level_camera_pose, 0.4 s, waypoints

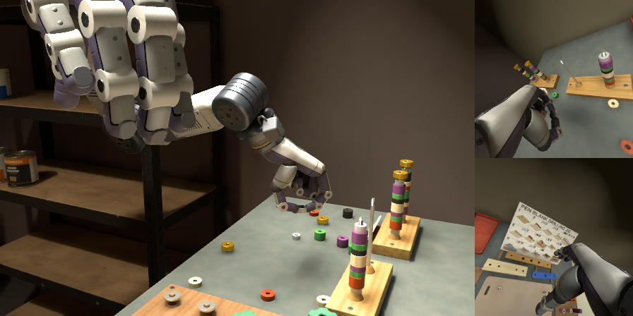R -73 32 258, 0 100 0, 69 0 -72, 96, tips 15 -12 123, 21 106 124, 4 106 125, -13 107 122, -28 104 102. L 108 288 722, 0 100 0, -96 0 -26, 4, tips 18 -33 106, 18 -60 108, 7 -45 63, -10 -43 56, -22 -41 51. Camera 387, 0 25 97, 100 0 0
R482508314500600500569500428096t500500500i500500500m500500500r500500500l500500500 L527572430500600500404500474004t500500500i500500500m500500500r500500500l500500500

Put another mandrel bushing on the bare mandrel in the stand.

L553559416500600499401500483000t500497498i501505498
